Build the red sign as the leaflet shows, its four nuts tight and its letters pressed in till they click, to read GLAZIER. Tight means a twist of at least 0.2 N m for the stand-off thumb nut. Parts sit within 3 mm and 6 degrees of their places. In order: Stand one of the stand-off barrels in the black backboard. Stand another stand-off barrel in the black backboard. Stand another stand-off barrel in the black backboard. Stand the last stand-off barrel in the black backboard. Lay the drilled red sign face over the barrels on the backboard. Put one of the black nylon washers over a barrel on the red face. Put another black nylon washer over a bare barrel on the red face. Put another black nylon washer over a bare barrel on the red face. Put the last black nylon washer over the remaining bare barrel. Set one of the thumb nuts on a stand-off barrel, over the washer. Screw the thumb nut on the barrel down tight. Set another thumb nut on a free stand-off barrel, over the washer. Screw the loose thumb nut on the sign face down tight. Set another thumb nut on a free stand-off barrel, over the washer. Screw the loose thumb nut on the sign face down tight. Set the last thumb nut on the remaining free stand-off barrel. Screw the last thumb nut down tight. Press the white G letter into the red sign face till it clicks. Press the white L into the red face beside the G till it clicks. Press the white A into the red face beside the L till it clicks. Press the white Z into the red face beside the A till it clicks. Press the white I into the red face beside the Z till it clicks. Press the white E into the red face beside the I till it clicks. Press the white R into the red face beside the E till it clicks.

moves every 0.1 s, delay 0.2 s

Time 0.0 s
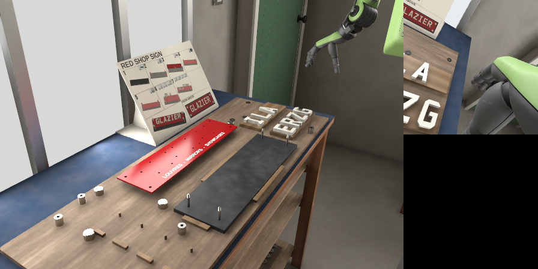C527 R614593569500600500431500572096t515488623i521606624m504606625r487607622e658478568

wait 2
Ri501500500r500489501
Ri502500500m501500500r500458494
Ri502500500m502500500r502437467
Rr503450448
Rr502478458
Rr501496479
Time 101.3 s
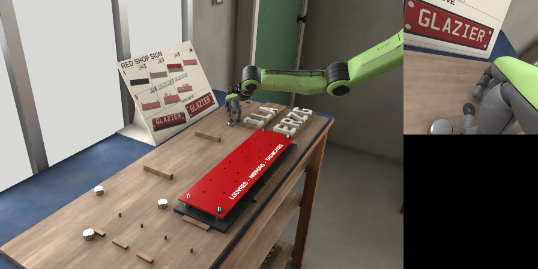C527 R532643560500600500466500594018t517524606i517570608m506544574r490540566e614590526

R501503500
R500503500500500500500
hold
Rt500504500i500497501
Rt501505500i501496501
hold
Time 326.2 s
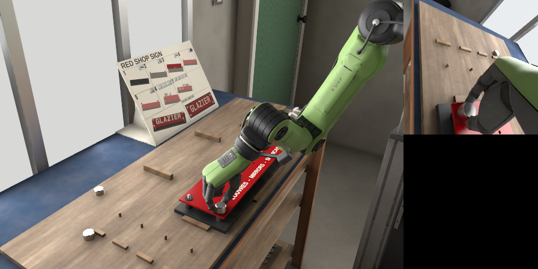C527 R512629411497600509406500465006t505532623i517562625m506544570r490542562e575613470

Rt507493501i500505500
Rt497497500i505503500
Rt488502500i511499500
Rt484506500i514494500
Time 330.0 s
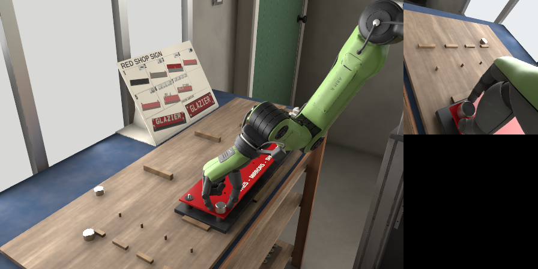C527 R512629412501600493400500490016t515525624i515569625m506543574r490540566e575613473

hold
hold
R500500500500500500500t500503500i500496500
Rt500505500i500494500
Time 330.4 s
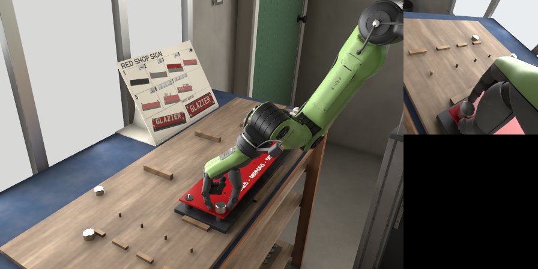C527 R512629412500599485400500500016t515525624i515569625m506543574r490540566e576613475

hold
Rt501502500i501494500
Rt500501500i500498500
Rt501505498i501494498r500500499
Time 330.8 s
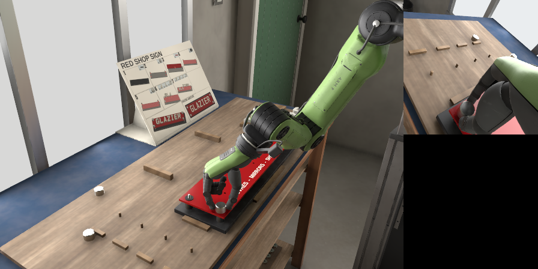C527 R512629412500599485400500500011t515528625i515563626m506543574r490540566e576613475

Rt501511497i502490496m500500497r500500497
Rt501514496i502487495
Rm500500497r500500497
Ri501488497m500500497r500500497
Rm500500497
Rm500500497r500500497
hold
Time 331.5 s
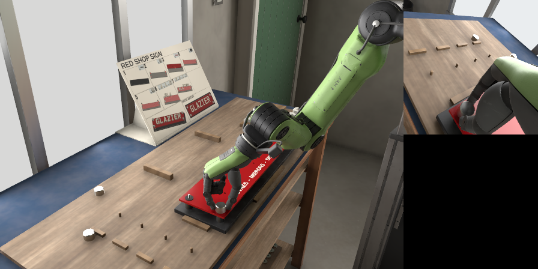C527 R512629412500599485400500500009t515529624i515562625m507544570r490540562e576613475

Ri502488496m500500497r500501497
hold
hold
Rm500500497r500501498
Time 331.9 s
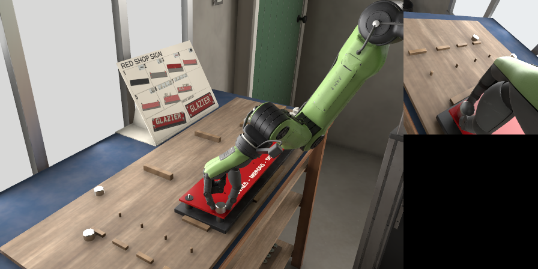C527 R512629412500599485400500500009t515529624i515562625m507544567r490540559e576613475

hold
hold
Rm500501499r500501499
hold
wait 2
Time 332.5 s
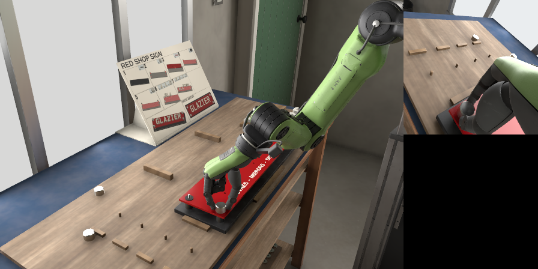C527 R512629412500599485400500500010t515529624i515562625m507545563r490543555e576613475

Rt501508498i501492498m500500501r500500501
Rt500497500i500504500m500500502r500499502
Rt498495500i501505500m500499503r500499503
Rt494497500i506503500
Rt489501500i511498500m500500502r500500502
Rt487506500i513494500m500500502
Rt490508500i509493500m500500502r500500502
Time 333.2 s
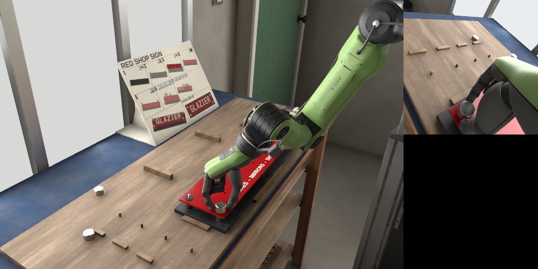C527 R512629412500599485400500500015t511525624i519566625m507544565r490542558e576613475

Rt498509500i502492499
Rt506512499i495488497m500500501
Rt511513498i493486495m500500501
Rt512507499i494489496
